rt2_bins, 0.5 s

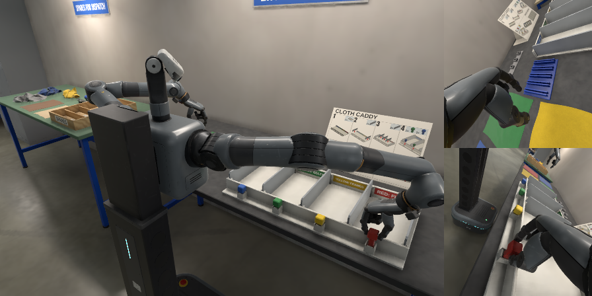R 283 -670 82, -7 2 -100, 23 97 0, 12, tips 17 25 123, 25 63 125, 6 45 64, -14 43 57. L 480 240 204, 1 0 -100, -71 71 0, 31, tips 17 -14 123, 26 -79 125, 6 -44 75, -13 -40 67. Base. Camera -557 -752 728, 70 57 -43, 61 -79 -4

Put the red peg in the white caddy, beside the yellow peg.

0 128 128 120 128 128 128 255 128 128 128 128 128 128 128 128 128 128 128 128 128 128 128 128 128 128 173 128 128 128 128 128 128 128 128 128 128 128 128 128 128 128
